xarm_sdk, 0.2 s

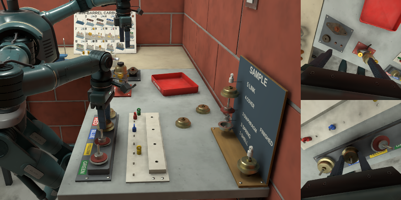R 288 -353 52, 1 0 -100, -43 -90 0, 41. L 464 121 205, 0 0 -100, 0 -100 0, 110. Base. Camera 186 -1189 504, 27 87 -41, 96 -29 0
right.set_servo_cartesian([288.0, -352.9, 52.2, -179.9, -0.5, -25.4])
right.set_gripper_position(317)
left.set_servo_cartesian([464.5, 121.0, 205.1, 179.9, -0.1, 0.1])
left.set_gripper_position(850)
base.move(0.0, 0.0, 0.0)

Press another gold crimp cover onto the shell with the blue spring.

right.set_servo_cartesian([287.1, -353.3, 49.2, -179.6, -0.1, -25.4])
right.set_gripper_position(247)
left.set_servo_cartesian([465.4, 119.8, 204.9, 180.0, 0.0, 0.1])
base.move(0.1, 0.1, 0.0)
